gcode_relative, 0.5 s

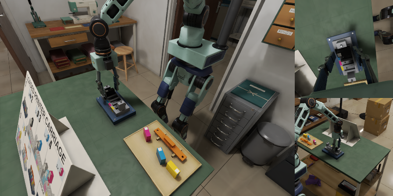R 554 -35 100, 1 0 -100, -100 2 -1, 62. Base. Camera 771 513 530, -49 -58 -65, -78 62 4

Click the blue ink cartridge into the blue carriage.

G91 G1 X0.6 Y81.8 Z41.6 A0.1 B-0.2 C14.9 S57.7
